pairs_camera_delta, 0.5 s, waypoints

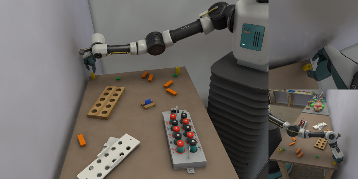R -264 -123 1331, 10 83 55, -73 -31 60, 20, tips 15 22 125, 15 72 126, 6 43 74, -10 40 66, -21 39 59. Base. Camera 667, -10 -83 -55

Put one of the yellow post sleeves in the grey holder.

position x=+3 y=+24 z=+16 rotation rx=+0.0 ry=-0.3 rz=-0.4 grip=+1 thumb thumb_x=+0 thumb_y=+0 thumb_z=+0 index index_x=+0 index_y=+0 index_z=+0 middle middle_x=+0 middle_y=+0 middle_z=+0 ring ring_x=+0 ring_y=+0 ring_z=+0 little little_x=-1 little_y=+0 little_z=+0 | base forward=+0 left=+0 turn_left=+0.0
